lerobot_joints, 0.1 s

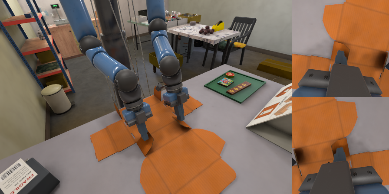R joints -7 12 77 -3 -67 9, 589 -166 56, 37 0 -93, -2 -100 -1, 0. L joints -26 20 65 -11 -65 31, 589 12 54, 37 1 -93, 4 -100 1, 0. Torso joints 792. Base. Camera 891 -288 495, -71 34 -61, 49 87 -9
{"right_j1.pos": -6.7, "right_j2.pos": 11.8, "right_j3.pos": 76.7, "right_j4.pos": -2.7, "right_j5.pos": -66.6, "right_j6.pos": 8.7, "right_grip.pos": 0, "left_j1.pos": -25.8, "left_j2.pos": 20.1, "left_j3.pos": 64.6, "left_j4.pos": -10.5, "left_j5.pos": -65.5, "left_j6.pos": 30.9, "left_grip.pos": 0, "t1.pos": 792.0, "forward.pos": 0.0, "left.pos": 0.0, "turn_left.pos": 0.0}

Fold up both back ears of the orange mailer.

{"right_j1.pos": -6.6, "right_j2.pos": 10.4, "right_j3.pos": 84.7, "right_j4.pos": -2.4, "right_j5.pos": -73.0, "right_j6.pos": 8.3, "right_grip.pos": 0, "left_j1.pos": -25.8, "left_j2.pos": 18.8, "left_j3.pos": 72.6, "left_j4.pos": -10.0, "left_j5.pos": -72.4, "left_j6.pos": 29.6, "left_grip.pos": 43, "t1.pos": 792.2, "forward.pos": 0.0, "left.pos": -0.1, "turn_left.pos": 0.0}
